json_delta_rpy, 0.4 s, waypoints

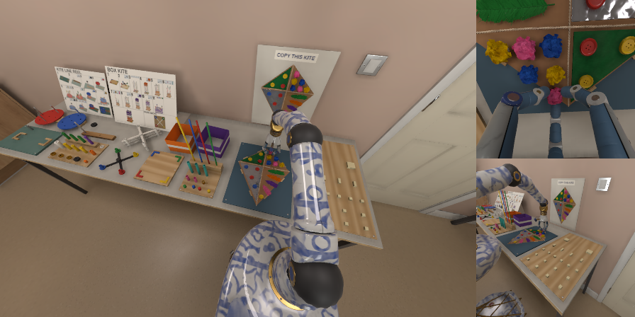R 649 134 780, -1 0 -100, 53 85 0, 22, tips 0 -19 146, 16 9 146, -17 10 146. Base. Camera 12 170 1519, 58 15 -80, 25 -97 0

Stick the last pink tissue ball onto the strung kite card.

{"arm": {"position": {"x": 0.7, "y": -0.1, "z": -8.2}, "rotation": {"roll": 0.2, "pitch": -0.4, "yaw": 0.0}, "grip": 0.05, "thumb": {"thumb_x": 0.0, "thumb_y": 7.3, "thumb_z": -3.0}, "index": {"index_x": -8.9, "index_y": -5.1, "index_z": -4.6}, "middle": {"middle_x": 8.5, "middle_y": -4.9, "middle_z": -3.9}}, "base": {"forward": 0.1, "left": 0.2, "turn_left": 0.0}}
